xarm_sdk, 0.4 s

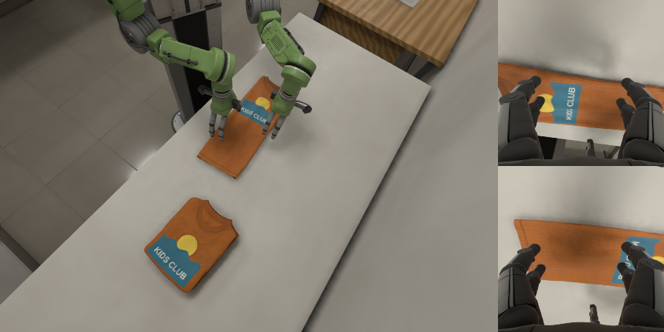R 361 -63 891, 6 3 -100, -58 81 -1, 122, tips 19 -69 147, 18 69 146, -18 69 147, -18 -69 146. L 438 108 891, -5 -3 -100, 58 -82 0, 121, tips 19 69 147, 18 -69 147, -18 -69 147, -18 69 147. Base. Camera 776 -266 1622, -28 24 -93, 49 87 8
right.set_servo_cartesian([360.6, -63.5, 890.8, -179.3, 3.7, -144.5])
right.set_gripper_position(824)
right.move_thumb(18.9, -69.2, 146.6)
right.move_index(18.4, 69.0, 146.4)
right.move_middle(-18.4, 68.7, 146.9)
right.move_ring(-18.4, -68.7, 146.4)
left.set_servo_cartesian([438.3, 107.6, 890.7, -179.8, 3.2, 35.3])
left.set_gripper_position(819)
left.move_thumb(18.5, 68.8, 146.6)
left.move_index(18.4, -68.7, 147.0)
left.move_middle(-18.4, -68.8, 147.0)
left.move_ring(-18.4, 68.6, 147.0)
base.move(0.0, 0.0, 0.0)

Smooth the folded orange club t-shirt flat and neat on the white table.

right.set_servo_cartesian([333.3, -23.6, 882.2, -179.8, 4.1, -152.0])
right.set_gripper_position(823)
right.move_thumb(18.9, -69.1, 146.6)
right.move_index(18.4, 68.6, 146.3)
right.move_middle(-18.4, 69.0, 146.1)
right.move_ring(-18.4, -69.0, 146.3)
left.set_servo_cartesian([424.4, 84.6, 881.7, -180.2, 4.1, 27.5])
left.set_gripper_position(820)
left.move_thumb(18.5, 69.4, 146.8)
left.move_index(18.4, -67.9, 147.0)
left.move_middle(-18.4, -67.9, 147.0)
left.move_ring(-18.4, 67.7, 147.0)
